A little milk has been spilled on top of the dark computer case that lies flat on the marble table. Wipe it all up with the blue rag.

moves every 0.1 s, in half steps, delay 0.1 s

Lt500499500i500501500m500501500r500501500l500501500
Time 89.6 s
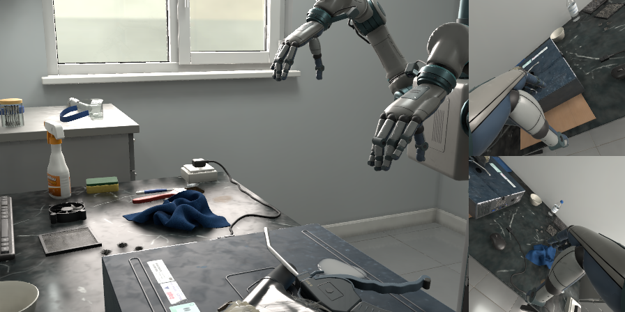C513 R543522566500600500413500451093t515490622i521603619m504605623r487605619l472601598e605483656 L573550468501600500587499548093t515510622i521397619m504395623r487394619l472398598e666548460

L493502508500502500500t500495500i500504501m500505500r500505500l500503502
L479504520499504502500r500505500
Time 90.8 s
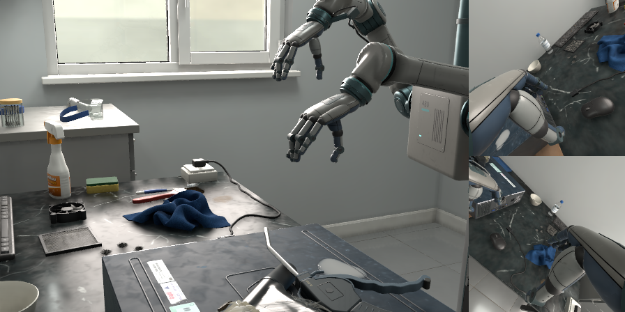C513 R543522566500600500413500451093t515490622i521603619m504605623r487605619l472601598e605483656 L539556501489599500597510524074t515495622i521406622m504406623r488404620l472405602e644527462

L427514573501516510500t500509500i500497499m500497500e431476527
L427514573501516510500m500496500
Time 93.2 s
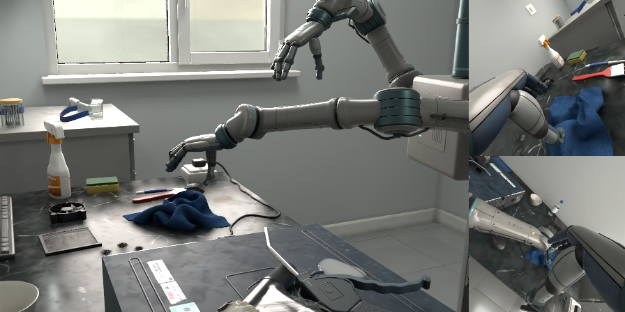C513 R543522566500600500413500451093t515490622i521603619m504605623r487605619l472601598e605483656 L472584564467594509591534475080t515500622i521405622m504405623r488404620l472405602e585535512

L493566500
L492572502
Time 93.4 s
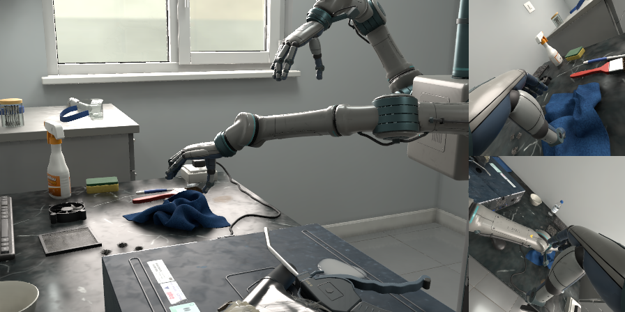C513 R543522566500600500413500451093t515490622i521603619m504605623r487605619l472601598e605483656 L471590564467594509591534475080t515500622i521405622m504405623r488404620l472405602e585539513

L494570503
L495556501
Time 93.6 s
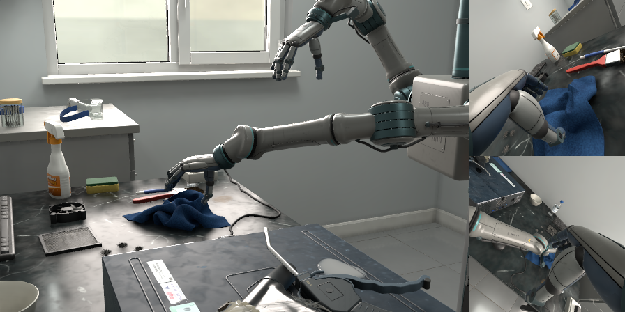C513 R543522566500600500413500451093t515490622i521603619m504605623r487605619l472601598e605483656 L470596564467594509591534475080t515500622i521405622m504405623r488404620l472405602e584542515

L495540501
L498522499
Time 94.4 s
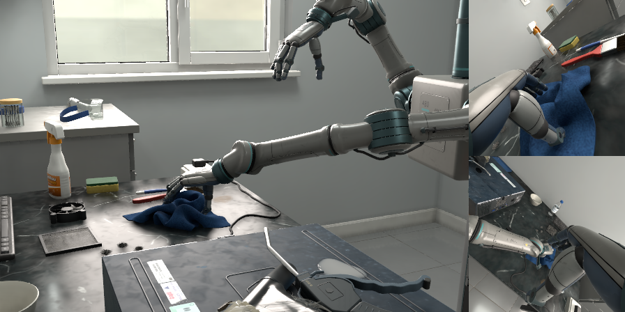C513 R543522566500600500413500451093t515490622i521603619m504605623r487605619l472601598e605483656 L469605564467594509591534475077t515498622i521406622m504407623r488406620l472407603e584547519

L500506500t500490500i500512501m500512500r500511500l500507502
L502506501t500494500i500511500m500512500r500511500l501510502
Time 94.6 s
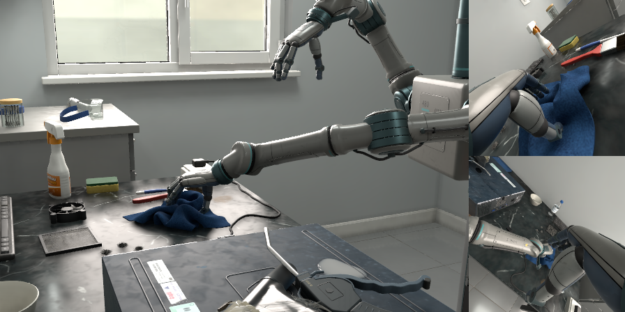C513 R543522566500600500413500451093t515490622i521603619m504605623r487605619l472601598e605483656 L469606565467594509591534475059t515490622i521415623m504416623r488415620l472413605e583548519

L500506500t500495500i500511500m500512500r500512500l500509502
L500506500t500495500i500508500m500512500r500512500
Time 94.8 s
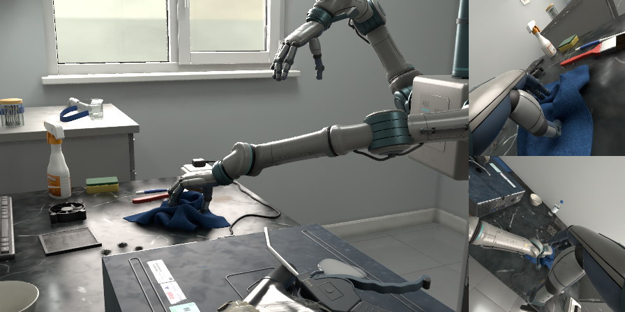C513 R543522566500600500413500451093t515490622i521603619m504605623r487605619l472601598e605483656 L470606565467594509591534475048t515486622i521422623m504424623r488422620l472419606e584548519

L500506500t500493500i500514500m500513500r500513500l500512501
Lt500492500i500509500m500506500r500506500
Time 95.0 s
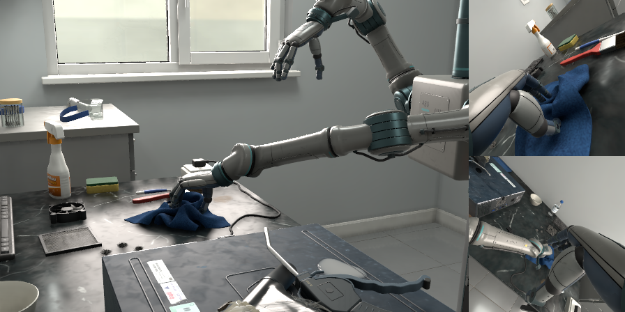C513 R543522566500600500413500451093t515490622i521603619m504605623r487605619l472601598e605483656 L469607565467594509591534475038t515483623i521428623m504431623r488429620l472423607e583548519

L500504500t500492499i500508499m500505499r500506500
Lt500488500m500502500l500505500
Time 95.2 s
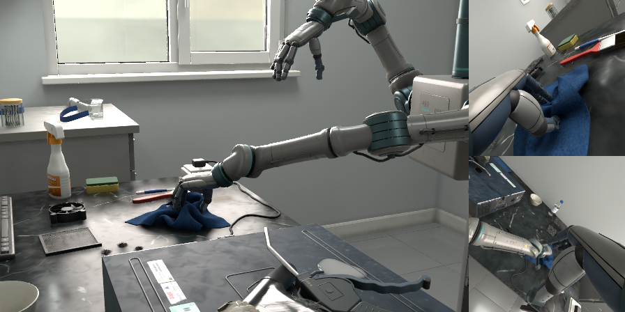C513 R543522566500600500413500451093t515490622i521603619m504605623r487605619l472601598e605483656 L469607565467594509591534475027t515478623i521435623m504436623r488434620l472432608e583549520

L500502500t500492498i500505499m500503499r500508500l500509500
Lt502477491i499514496m500508497r500508500l500509500
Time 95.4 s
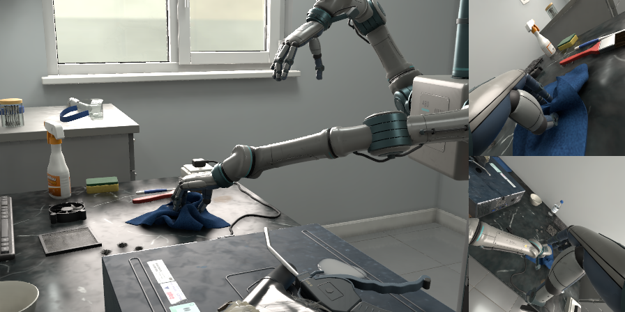C513 R543522566500600500413500451093t515490622i521603619m504605623r487605619l472601598e605483656 L469608565467594509591534475019t515472622i521438622m504438623r488437620l472434608e583549520

Lt505465481i499523492m500514495r500507499l500508499
Lt505467481i499522491m501513495
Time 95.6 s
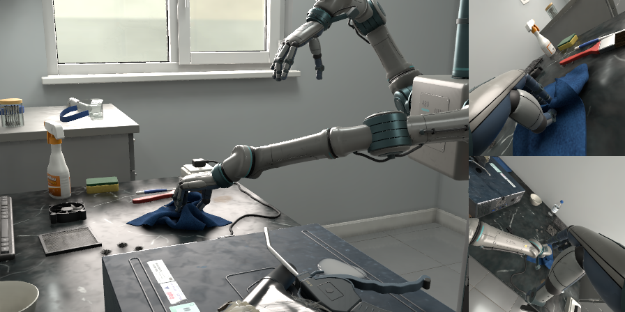C513 R543522566500600500413500451093t515490622i521603619m504605623r487605619l472601598e605483656 L469608565467594509591534475006t515464619i520443621m504442621r488443620l472441608e583549520

Lt505471484i499520492m501510496r500503500
Lt504471484i499521491m501511496r500504500l500503500
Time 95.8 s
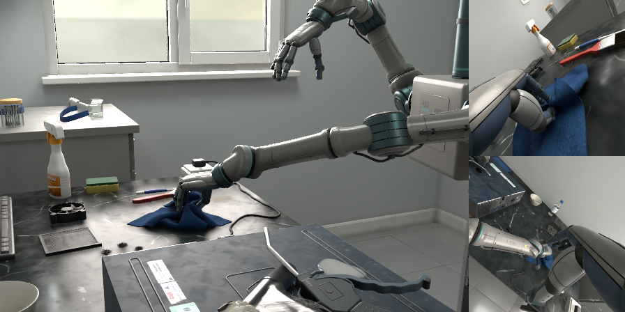C513 R543522566500600500413500451093t515490622i521603619m504605623r487605619l472601598e605483656 L469608565467594509591534475004t516463619i521444621m504443622r488445619l472444607e583549520

Lt505466480i497524489m500515495r500506500l500505499
Lt505464478i496525488m500516493l500505499
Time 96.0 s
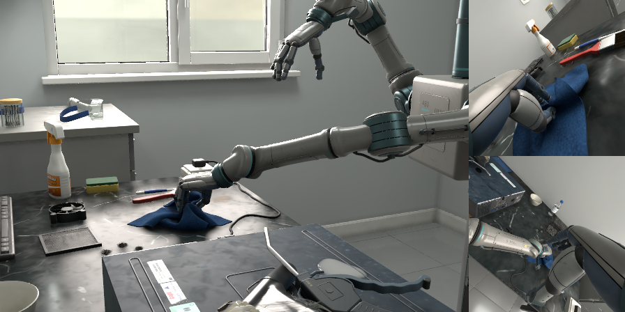C513 R543522566500600500413500451093t515490622i521603619m504605623r487605619l472601598e605483656 L469608565467594509591534475004t516463619i522444621m504444622r487447620l472446607e583549520

Li498526488m501516493r500504500
Li498527487
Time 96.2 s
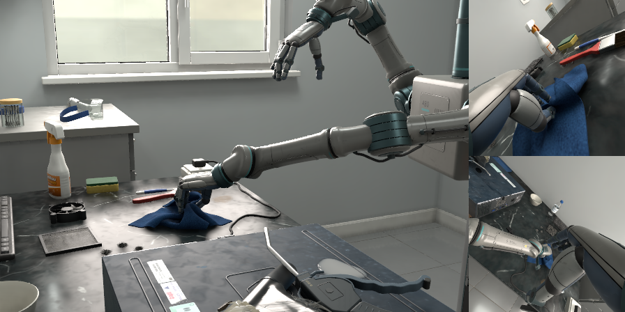C513 R543522566500600500413500451093t515490622i521603619m504605623r487605619l472601598e605483656 L469608565467594509591534475002t516462619i522443622m501446622r487450620l472449606e583549520

Lt505464477i497528487m503515493l500501500
Lm499516492
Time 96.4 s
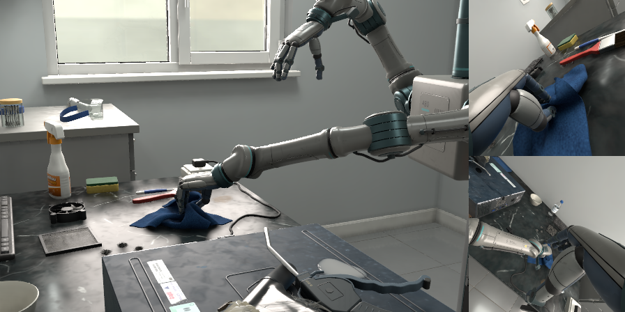C513 R543522566500600500413500451093t515490622i521603619m504605623r487605619l472601598e605483656 L469608565467594509591534475003t518462620i521443622m507445623r487451620l472450606e583549520

Lt504463477m500517492
L500488500i497528486e501500494
